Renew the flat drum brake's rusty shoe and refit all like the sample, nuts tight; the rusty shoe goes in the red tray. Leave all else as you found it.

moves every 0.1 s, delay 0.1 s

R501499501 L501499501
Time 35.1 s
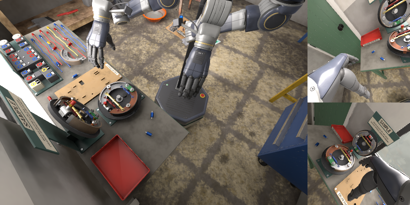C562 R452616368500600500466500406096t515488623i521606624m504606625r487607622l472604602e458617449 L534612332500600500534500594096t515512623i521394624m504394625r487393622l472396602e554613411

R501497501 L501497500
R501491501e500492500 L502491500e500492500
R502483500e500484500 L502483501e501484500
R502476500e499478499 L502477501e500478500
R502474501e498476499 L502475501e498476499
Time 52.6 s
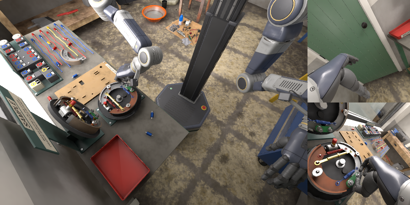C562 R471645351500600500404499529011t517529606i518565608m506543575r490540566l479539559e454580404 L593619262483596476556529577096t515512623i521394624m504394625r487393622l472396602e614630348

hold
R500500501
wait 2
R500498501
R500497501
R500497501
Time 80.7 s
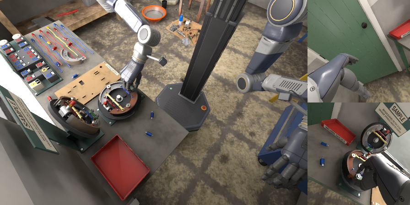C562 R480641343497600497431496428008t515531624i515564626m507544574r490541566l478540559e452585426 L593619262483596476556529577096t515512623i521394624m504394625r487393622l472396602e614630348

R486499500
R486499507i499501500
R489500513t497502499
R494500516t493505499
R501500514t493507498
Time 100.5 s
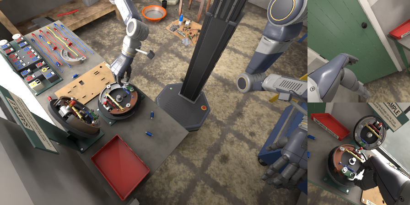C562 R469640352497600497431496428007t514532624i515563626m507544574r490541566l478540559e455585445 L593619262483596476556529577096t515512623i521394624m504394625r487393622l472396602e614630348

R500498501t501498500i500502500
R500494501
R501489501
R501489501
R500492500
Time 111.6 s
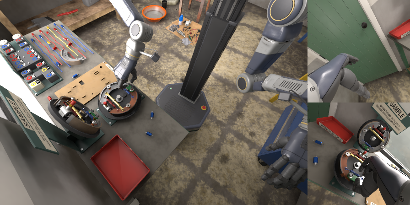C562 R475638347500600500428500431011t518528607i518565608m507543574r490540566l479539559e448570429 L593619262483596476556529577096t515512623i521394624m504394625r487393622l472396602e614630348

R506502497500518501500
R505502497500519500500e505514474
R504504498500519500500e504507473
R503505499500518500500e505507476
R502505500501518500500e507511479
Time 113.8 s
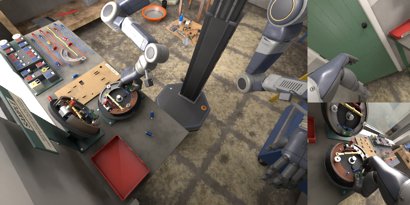C562 R477644344500600501400500499011t518528607i518565608m507543574r490540566l479539559e461598408 L593619262483596476556529577096t515512623i521394624m504394625r487393622l472396602e614630348

Re521528508
Rt500505500i500494500e518521505
hold
Ri500494500
Rt500500499i501494500
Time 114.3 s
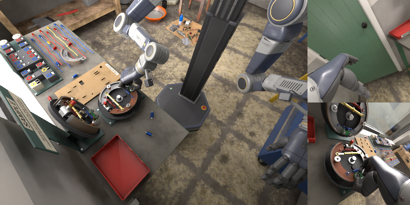C562 R477644345500600501400500500006t518531607i518561608m507543574r490540566l479539559e470610412 L593619262483596476556529577096t515512623i521394624m504394625r487393622l472396602e614630348

Rt500497499i501494499
Ri501497499
Rt500501499i500498498
Rt501505499i501496497m500500497r500500497l500501498
R501499501t501508497i501494496l501500497
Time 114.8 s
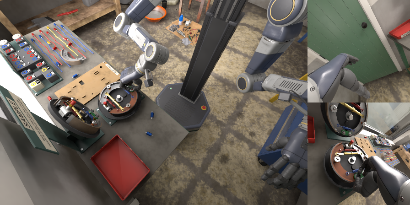C562 R477644345500600501400500500005t518530606i519557608m507543574r490540566l479539559e470610412 L593619262483596476556529577096t515512623i521394624m504394625r487393622l472396602e614630348

Rm500500497r500500497
Rt500507497i501492496m500500497r500500497l501501497
R499500501t500506497m500500497r500500497l501500498
R499500501500493500500m500500497r500500497l500500498
R499500501500477500500m500500497r500500497l500500498
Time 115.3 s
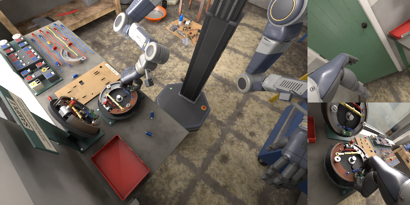C562 R477644345500600500400500499002t517533607i518557608m507543569r490540561l479540555e470610412 L593619262483596476556530577096t515512623i521394624m504394625r487393622l472396602e614630348

R499500500499465500500
R499500500499460500500m500500497r500501497l500501498e481480538
R499500500500460500500
R499500499500460500500
R500500499500460500500m500501498r499501499l500501499e483468535
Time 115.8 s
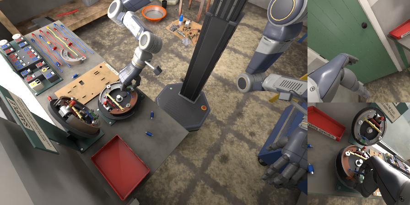C562 R477644344499600500422500437002t517533607i518557608m507543565r491541557l479540552e460599432 L593619262483596476556530577096t515512623i521394624m504394625r487393622l472396602e614630348

R500500499500459500500
R500500499500459499500
R500500500499460499500m500501499r500502499l500501499e484453514
R500500500499462499500
R500500500500467499500
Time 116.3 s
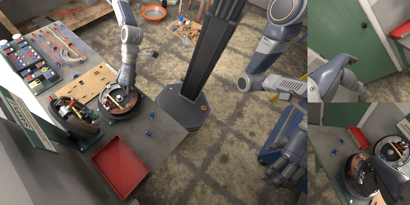C562 R477644344500600501479500402003t518533607i518557608m507544563r490542556l478541551e452581441 L593619262483596476556530577096t515512623i521394624m504394625r487393622l472396602e614630348

R501500499499470500500
R500499499499479500500
R499499500499491500500e499494497
R500498500
R500497500
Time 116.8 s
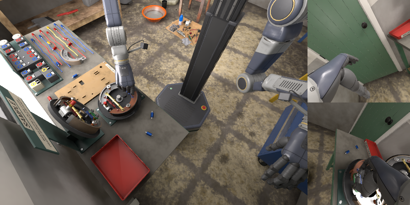C562 R477644343499600500523500403003t518533607i518556608m507545563r490543556l478542551e448564438 L593619262483596476556529577096t515512623i521394624m504394625r487393622l472396602e614630348

R501495501
R501493501
R498491504
R494490509500502500500t500504497i501495498
R492492511500506500500t500502498i501497499m500500501r500500501l500499501
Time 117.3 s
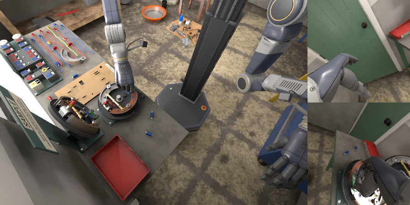C562 R476641344500600500523500403003t518533607i519556608m507545563r490543556l478542551e448562439 L593619261483596476556529577096t515512623i521394624m504394625r487393622l472396602e614630348

R493496510500510500500m500499502
R491499513500514500500t499501498r500499502l501499502
R487500518500517500500m500499502
R484500521500519500500
R483499523500519500500
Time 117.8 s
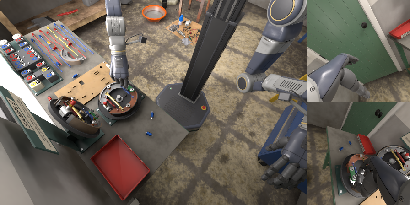C562 R471639351500600500502500400002t518534606i519557609m507544565r490542558l478541552e451563449 L593619262483596476556529577096t515512623i521394624m504394625r487393622l472396602e614630348

R482499523500519500500
R482500522500518500500
R484501520500518500500e513510520
R485502519501519500500
R487503517501519500500
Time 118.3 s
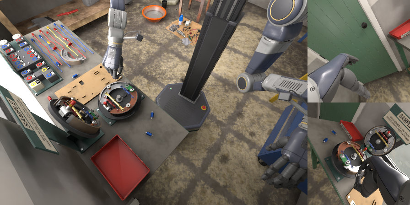C562 R461639362500600499467499406002t517533606i519557609m507544565r490542558l479541553e458569463 L593619262483596476556530577096t515512623i521394624m504394625r487393622l472396602e614630348

R488503515500518501500e510513510
R490505514500518501500e509514506
R492506513500518500500e510518505
R490513514500514500500e511517506
R486524518501508500500e513513510
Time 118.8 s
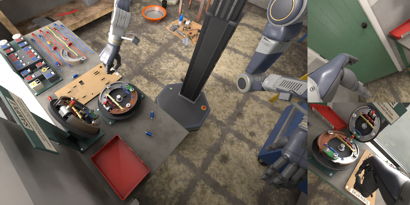C562 R454641370500600500436500423002t517533606i519557609m507544565r490542558l479541553e464578469 L593619262483596476556529577096t515512623i521394624m504394625r487393622l472396602e614630348

R487531517501503500500e513512509
R491531512e510512505
R496526506e507512501
R499520503e505510499
R500513501e503508499
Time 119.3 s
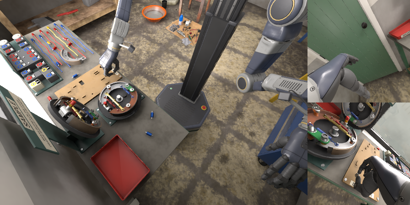C562 R448656377500600500431500428002t517533606i519557609m507544565r490542558l479541553e470585472 L593619262483596476556529577096t515512623i521394624m504394625r487393622l472396602e614630348

R501508501t500501500i500496497r500500501l500500501e502506499
R501504500e501504499
Re500501499
Rt501502498i501495498r500500499l500500499
Rt501503498m500501499r500500498
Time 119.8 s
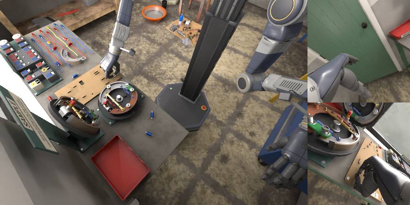C562 R448660377500600500431500428002t517533606i519556608m507544565r490542559l478541553e471587472 L593619262483596476556530577096t515512623i521394624m504394625r487393622l472396602e614630348

R500500500t501504497i501494497m500501498r500501498l500501498
Rr500501498
Rm500500498
R501500501t500504497
hold
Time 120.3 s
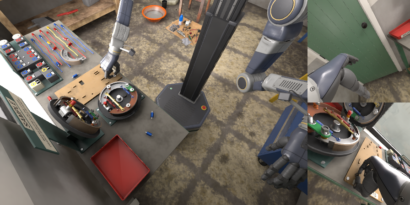C562 R448660377500600500431500428002t518533606i519556608m507545563r490543556l478542551e471587472 L593619262483596476556529577096t515512623i521394624m504394625r487393622l472396602e614630348

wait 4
Rt500503498i501496498
Rt500501500i500499500
R501501501t500499500i500501500
Rt500497500i500503500
Rt500495501i499504500
R501500500t500494500i499507500m500500501r500500501l500500501
Rt500498500i499506500m500499505r500499502l501498503
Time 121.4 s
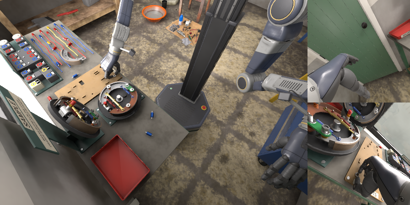C562 R448661377500600500431500428008t518530607i518560608m507545563r490543556l478542551e471587472 L593619262483596476556529577096t515512623i521394624m504394625r487393622l472396602e614630348

Rm500498507r500498506l500499503
Rm500498508r500499504l501498505
Rm499500506
R500496500499501500500t499500500m499501504r500498503l500500503
R500490500500502500500r500498504l500500502
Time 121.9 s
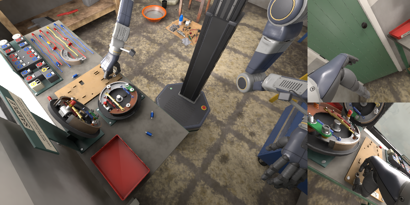C562 R448661377500600500431500428010t518529607i517565608m506543572r490542562l479539557e471587472 L593619262483596476556529577096t515512623i521394624m504394625r487393622l472396602e614630348

R501482500500503500500m500501502l500500502
R504474498500503500500m500500501
R507468494500503500500r500501501
R513465485500503500500
R520467476500504500500e481503476
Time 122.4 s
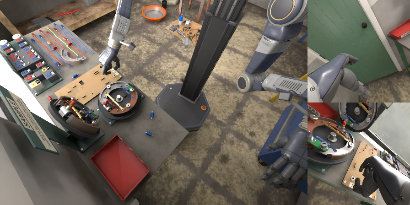C562 R450648375500600500427500432011t517529607i517565608m506543574r490540566l478539559e470584472 L593619262483596476556530577096t515512623i521394624m504394625r487393622l472396602e614630348

R528478468500503500500e479512462
R531489463500503501500e480520452
R531496464500503500500e485522449
R527499468500503500500e489519452
R522502475500504500500e494515459
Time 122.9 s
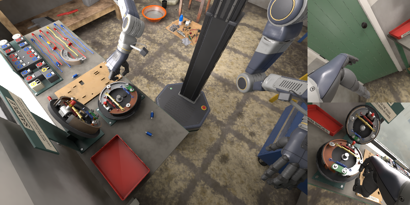C562 R465640357500600500423500436011t517529607i517565608m506543574r490540566l478539559e461592452 L593619261483596476556529577096t515512623i521394624m504394625r487393622l472396602e614630348

R516504482500504500500
R509506491500503500500
R504507497500503500500
R501507500500503501500
R501506500500502500500
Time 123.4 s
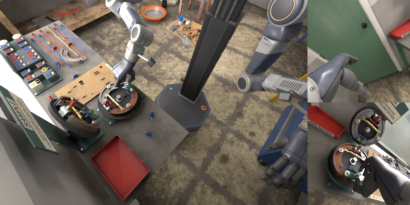C562 R471643350500600500419500442011t517529607i517565608m506543574r490540566l478539559e460598438 L593619262483596476556530577096t515512623i521394624m504394625r487393622l472396602e614630348

R501503501500501500500
hold
hold
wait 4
Rt500505500i500495500
R500499500
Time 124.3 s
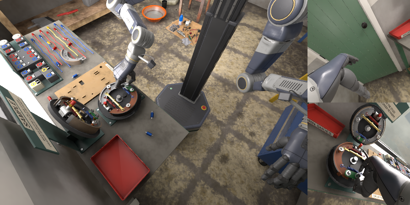C562 R471644350500600500418500443011t517529607i517565608m506543574r490540566l478539559e461599437 L593619262483596476556529577096t515512623i521394624m504394625r487393622l472396602e614630348

Ri501495500
R500500501t501499500i501495500
Rt501497499i501495500
Rt500497499i500495500
Ri500495500
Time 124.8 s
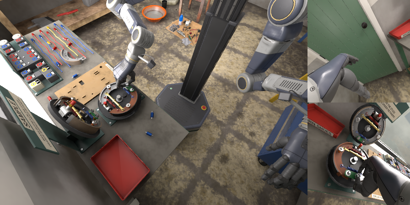C562 R471644350500600500418500443005t518530606i519557608m506543574r490540566l478539559e460599437 L593619262483596476556529577096t515512623i521394624m504394625r487393622l472396602e614630348

Ri501495500
Rt500501500i500499499
Rt500504499i500497497m500500499r500500499l501500499
Rt501507498i501495496m500500497r500500497l501500497
Ri501494496
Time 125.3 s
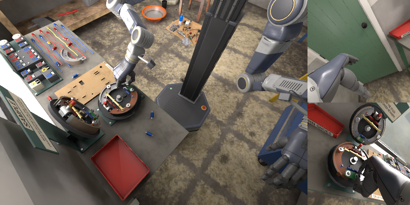C562 R471644350500600500418500443003t518531606i519555608m506543573r490540565l479539559e460599437 L593619262483596476556529577096t515512623i521394624m504394625r487393622l472396602e614630348

Rt500506498i501492496m500500497r500500497
Rt500505497m500500497r500500497l500500498
R500500500500505500500m500500497l500500498
R500500501500519500500m500500497r500500497l500500498
R501500501500531500500i502491495m500500497r499500497l500501498e511520469
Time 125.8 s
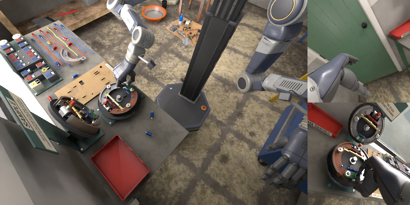C562 R471644350500600500414500448002t518533607i518556609m506543568r491540561l479540555e461599436 L593619262483596476556530577096t515512623i521394624m504394625r487393622l472396602e614630348

R501501501500536500500
R501501501500534501500m500500497r500501498l500501498
R501500501500526501500
R501501500500519500500e505504480
R502501499500515499500t500504497m500501498r500501499l500501499e481476477
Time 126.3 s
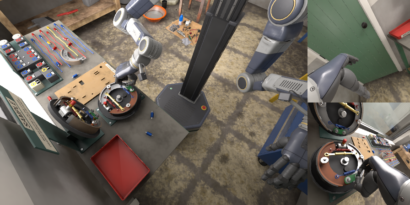C562 R471644351500600500400500502002t518533607i519556609m506543564r490541558l478541552e468609421 L593619261483596476556529577096t515512623i521394624m504394625r487393622l472396602e614630348

R501501500500515500500e468457474
R501501500500519500500e472453470
R501501500501528500500m500501500r499501499e481454464
R501500500500520500500e487459471
R500500500500492500500e488469494
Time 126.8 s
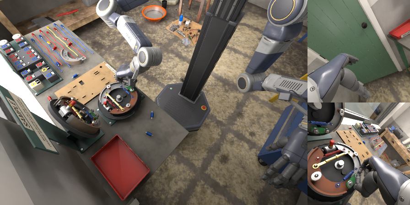C562 R471644351499600501408499539002t517533606i519557609m506545563r490542557l478542551e457590406 L593619262483596476556530577096t515512623i521394624m504394625r487393622l472396602e614630348

R500500500500469499500e487474512
R499500500500461499500
R499500500500460500500e487474525
R499500500500460500500
R499500499500460500500e490469530
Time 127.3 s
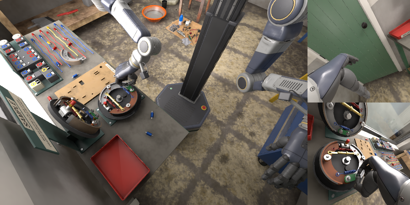C562 R471644350500600500402500482003t518533606i519557609m506545563r490542556l478542551e450575412 L593619262483596476556530577096t515512623i521394624m504394625r487393622l472396602e614630348

R499500499500461500500
R500500500500461500500e495468531
R500500499499460500500
R500500499499460500500e501466523
R500500499500461500500
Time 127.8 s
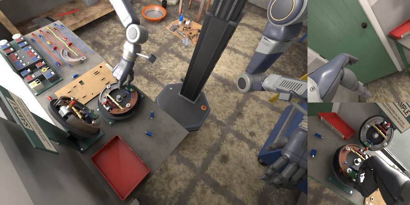C562 R471644350499600500441500419003t518533607i519557609m506545563r490542556l478542551e447559428 L593619262483596476556529577096t515512623i521394624m504394625r487393622l472396602e614630348

R499499499500468500500
R499499500499484499500
R500498500
R500497500
R500496500500500500500
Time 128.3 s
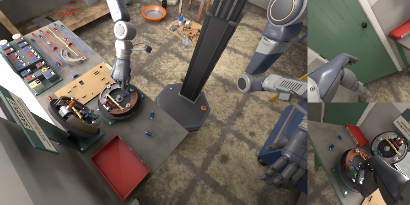C562 R471643350500600500474500403003t518533607i519556609m506545563r490542556l478542551e448546432 L593619262483596476556529577096t515512623i521394624m504394625r487393622l472396602e614630348

R500494500
R498491503
R494490508500501500500
R490492514500504500500
R487495518500509500500
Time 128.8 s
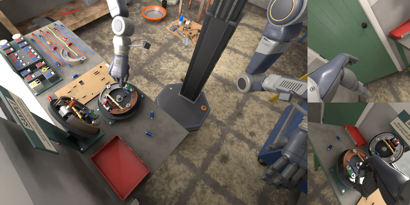C562 R469639352500600500473500404003t518533607i519556609m506545563r490542556l478542551e449541433 L593619261483596476556529577096t515512623i521394624m504394625r487393622l472396602e614630348

R482498524500513500500
R476500531500515500500
R471501536500516500500
R472502536500517500500
R475505532500518500500e510506527
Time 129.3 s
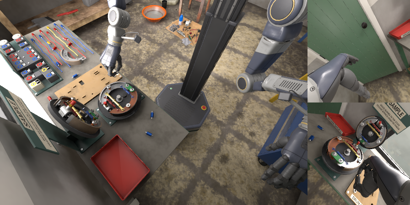C562 R456639367500600500449500414003t518533607i519556609m506545563r490542556l478542551e452542450 L593619262483596476556529577096t515512623i521394624m504394625r487393622l472396602e614630348

R479510526500517500500
R482517522500513500500
R484526521500507500500t498505496r500501499
R488531517
R493530511
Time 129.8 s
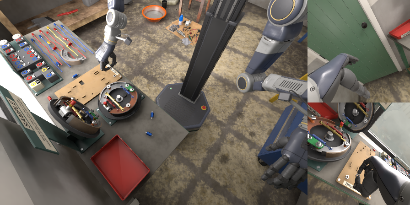C562 R445649380500600500431500428003t518533607i519556609m506545563r490543556l478542551e457550463 L593619262483596476556529577096t515512623i521394624m504394625r487393622l472396602e614630348

R497525505e501523501
R500518502e500516500
R501512501
R500508500
R501504500
